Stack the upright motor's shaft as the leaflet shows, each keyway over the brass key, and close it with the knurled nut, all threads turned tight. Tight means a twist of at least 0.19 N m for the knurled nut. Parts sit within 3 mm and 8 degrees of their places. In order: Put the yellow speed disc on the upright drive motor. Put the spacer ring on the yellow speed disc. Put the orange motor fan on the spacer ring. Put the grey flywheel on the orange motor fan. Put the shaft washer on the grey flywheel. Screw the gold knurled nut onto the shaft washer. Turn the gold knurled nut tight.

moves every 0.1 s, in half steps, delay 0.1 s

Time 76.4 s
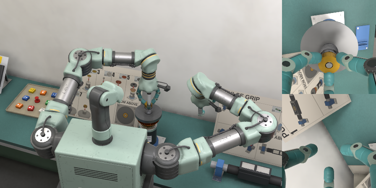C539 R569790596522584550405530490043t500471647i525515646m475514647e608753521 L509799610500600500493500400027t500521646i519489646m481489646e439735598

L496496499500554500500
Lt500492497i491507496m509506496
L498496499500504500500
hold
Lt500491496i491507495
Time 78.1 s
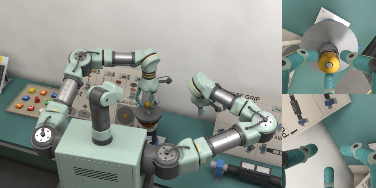C539 R569790596522584550405530490043t500471647i525515646m475514647e608753521 L509799610499600500570500428041t500528647i525486646m475486647e439737598

L499498497501350498500e504526508
L499498497501350498500
L497498497501350498500
L497498497500350500500
L497498497500350500500
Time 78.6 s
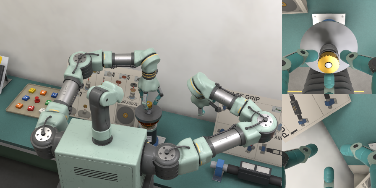C539 R569790596522584550405530490043t500471647i525515646m475514647e608753521 L509799610500600500596500527041t500528647i525486647m475486647e439740599

L497498497500350500500
L497498497500350500500
L496496499500350500500
L496496499500350500500e509530505
L496498499500350500500
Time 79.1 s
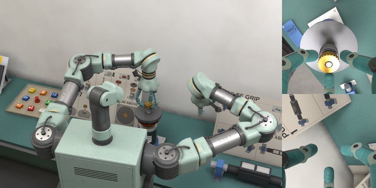C539 R569790596522584550405530490043t500471647i525515646m475514647e608753521 L509799610500600500522500598041t500528647i525486647m475486647e439744600

L496498499500350500500
L499498497500350500500
L499498497500350500500
L499498497500350500500
L497498497500350500500
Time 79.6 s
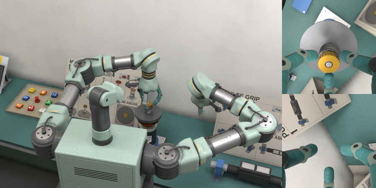C539 R569790596522584550405530490043t500471647i525515646m475514647e608753521 L509799610500600500425500566041t500528647i525486647m475486647e440750601

L497498497500350500500
L497498497500350500500e510538501
L497496497500376500500
L497498497500420500500
hold
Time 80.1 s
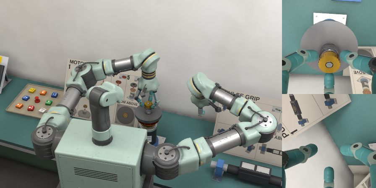C539 R569790596522584550405530490043t500471647i525515646m475514647e608753521 L509799610500600500404500471041t500528647i525486647m475486647e441756602

hold
hold
hold
L496496499501502498500t500495500i496502500m505503500
L498496499501504498500
L496498499500506500500t500495500i496502500m505503500
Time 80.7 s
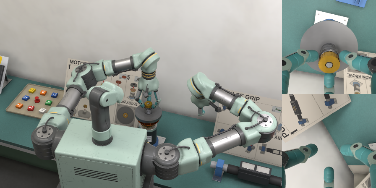C539 R569790596522584550405530490043t500471647i525515646m475514647e608753521 L509799610500600500407500462036t500526647i523487647m477487647e441757602

L497498497500508500500t500495500i496502500m504502500
L497498497500516500500t500497499i497502499m504502498
L499498497500530500500t500494497i492505496m509505495
L498498499500566500500t500490495i487508493m514508492
L498496499500604500500t500489495i487509493m515507493
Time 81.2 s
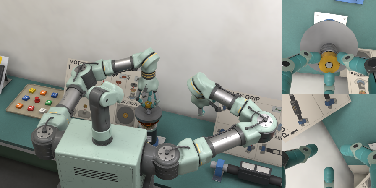C539 R569790596522584550405530490043t500471647i525515646m475514647e608753521 L509799610500600500403500474028t500522646i519488646m481490646e441757602

L496496499501632498500i488508494
L496496499501642498500
L497496497501646498500i487508493m514507493
L499496497500646500500t500488495i486509493m516508492
L499496497500648500500e504476495
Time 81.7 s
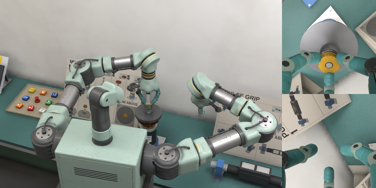C539 R569790596522584550405530490043t500471647i525515646m475514647e608753521 L509799610500600499422501562027t500522646i519489646m482490646e439751601

L499496497500648500500
L499496497501648498500
L496496499501646498500
L496496499501646498500
L498496499500646500500
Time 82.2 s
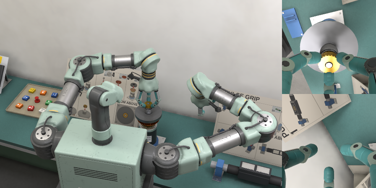C539 R569790596522584550405530490043t500471647i525515646m475514647e608753521 L509799610500600499515501599027t500521646i519489646m482490646e439746601

L499496497502648501500
L499496497500648500500e508486494
L497496497501648498500
L496496499500646500500
L496496499501646498500
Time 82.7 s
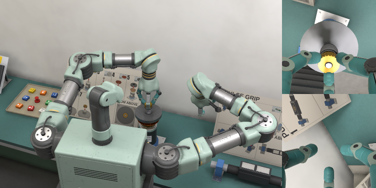C539 R569790596522584550405530490043t500471647i525515646m475514647e608753521 L509799610499600500593501536027t500521646i519489646m482489646e439741599

L499496497500646500500
L499496497500648500500
L499496497500648500500
L498496499500648500500
L498496499500648500500
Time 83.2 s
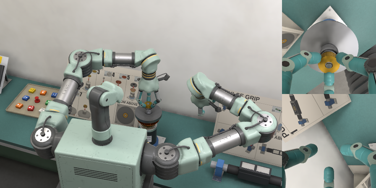C539 R569790596522584550405530490043t500471647i525515646m475514647e608753521 L509799610499600500577501437027t500521646i519489646m482489646e439737598

L498496499500646500500
L497496497500646500500e503498499
L497496497500646500500
L497496497500640500500
L498496499500602500500
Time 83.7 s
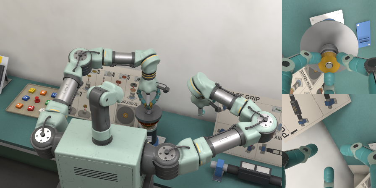C539 R569790596522584550405530490043t500471647i525515646m475514647e608753521 L509799610500600500484500401027t500521646i519489646m481490646e439735598

hold
hold
hold
hold
Lt500491496i489507495m512507495
L497496497500490500500t500497499i496502499m504502499
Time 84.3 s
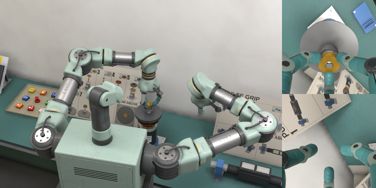C539 R569790596522584550405530490043t500471647i525515646m475514647e608753521 L509799610500600500451500413027t500522646i519489646m482490646e439734597

L497496497500450500500t500501500i501500500m500499500
L497496497500404500500t500502500i502499500m498499500
L497498497501368498500t500503500i502498500m497499500
L497498497501354498500t500503500i503498500m497499500
L497498497501350498500t500503500m498499499
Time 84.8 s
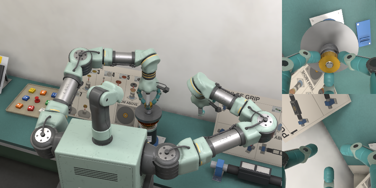C539 R569790596522584550405530490043t500471647i525515646m475514647e608753521 L509799610500600500502500400034t500525646i522488646m478488647e439735597

L497496497500350500500m498499500e505522506
L496496499500350500500i501499500m498499500
L496498499500350500500t500501500
L498498499500350500500i501499500m499499500
L497498497500350500500
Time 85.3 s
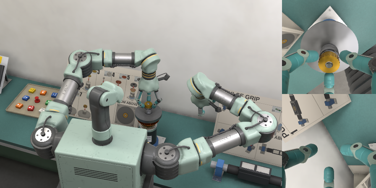C539 R569790596522584550405530490043t500471647i525515646m475514647e608753521 L509799610499600500589501454039t500528647i524486646m476486647e439738599

L497498497501350498500
L497498497501350498500
L497498497500350500500
L499496497500350500500
L499498497500350500500
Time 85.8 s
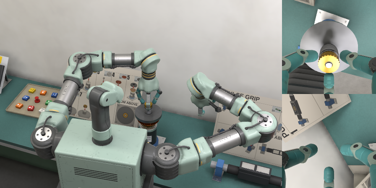C539 R569790596522584550405530490043t500471647i525515646m475514647e608753521 L509799610500600500583500556040t500528647i524486646m476486647e439741600

L498498499500350500500e503528505
L496498499500350500500
L496498499500350500500
L497498497500350500500
L497498497500350500500
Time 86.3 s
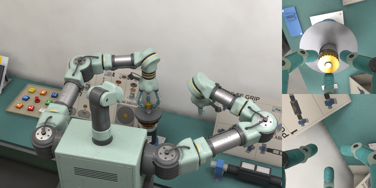C539 R569790596522584550405530490043t500471647i525515646m475514647e608753521 L509799610500600500490500599040t500528647i524486646m476486647e439746601

L497498497500350500500e507534504
L497498497500350500500
L497498497500352500500
L497498497500352500500
L499498497500352500500
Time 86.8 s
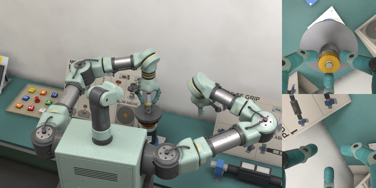C539 R569790596522584550405530490043t500471647i525515646m475514647e608753521 L509799610500600500408500539040t500528647i524486646m476486647e440752602

L499496497500358500500
L499498497500398500500
L496496499500444500500
L496498499
hold
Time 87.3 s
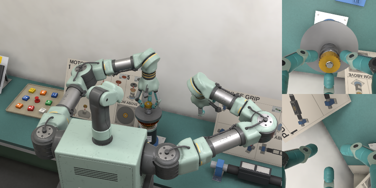C539 R569790596522584550405530490043t500471647i525515646m475514647e608753521 L509799610500600500407500464040t500528647i524486646m476486647e441756602

hold
Lt500496500i497502500m503502500
L497498497501504498500t500495500m504502500
Lt500495500i496502500m504502500
L497498497500508500500t500495500i496502500m504503500
L496496499500514500500i496502500m504502500
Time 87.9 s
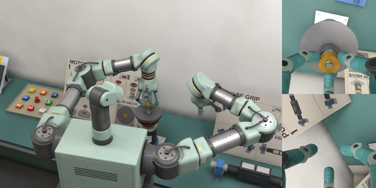C539 R569790596522584550405530490043t500471647i525515646m475514647e608753521 L509799610501600500407500464032t500523647i521488646m479488647e440756602

L498496499500530500500t500499500i499501500m501501500
L498498499500566500500t500495497i494504497m507504496
L498498499500604500500t500489495i488508494m514507493
L496498499500632500500t500486494i485510492m516508492e497476497
L496496499501644498500
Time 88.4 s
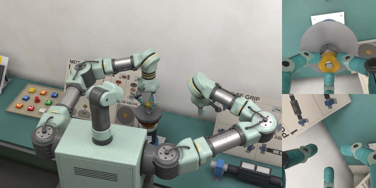C539 R569790596522584550405530490043t500471647i525515646m475514647e608753521 L509799610500600499400500505028t500522646i519488646m482489646e440754602

L497496497501648498500
L499496497501648498500m514509493
L499496497500648500500
L499496497500646500500e502478494
L499496497502646501500
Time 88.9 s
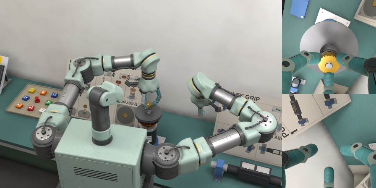C539 R569790596522584550405530490043t500471647i525515646m475514647e608753521 L509799610500600499455501589027t500521646i519488646m482489646e439748601

L499496497501646498500
L498496499501648498500
L498496499500648500500
L499496497500648500500
L499496497500648500500
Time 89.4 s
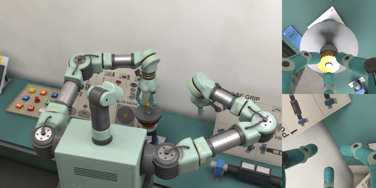C539 R569790596522584550405530490043t500471647i525515646m475514647e608753521 L509799610500600500555501584027t500521646i519488646m482489646e439743600

L499496497500648500500e504488495
L497496497501648498500
L497496497501648498500i486511492
L497496497500646500500
L499496497500646500500
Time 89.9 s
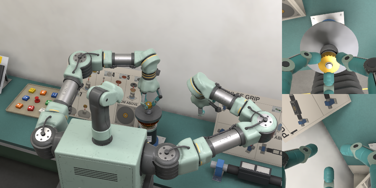C539 R569790596522584550405530490043t500471647i525515646m475514647e608753521 L509799610500600500600500493027t500521646i519488646m482489646e439740599

L499496497500646500500
L497496497500648500500
L497496497500648500500
L497496497500648500500
L497496497500648500500
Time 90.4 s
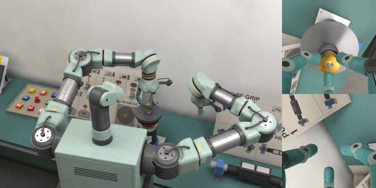C539 R569790596522584550405530490043t500471647i525515646m475514647e608753521 L509800610500600500544500410027t500521646i519488646m482489646e439736598

L496496499500648500500e503500499
L496496499500640500500
L498496499500600500500
L498496499500554500500
hold
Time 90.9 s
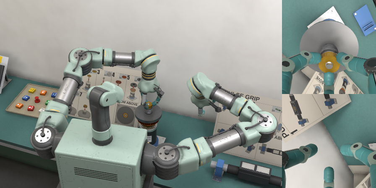C539 R569790596522584550405530490043t500471647i525515646m475514647e608753521 L509800610500600500454500411027t500521646i519489646m481489646e439735597

Li487511492
hold
hold
L497496497t500494498i493505497m508504497
L497496497501490498500t500499500i500499500m500500501
L497496497501448498500t500501500i501499500m499499500
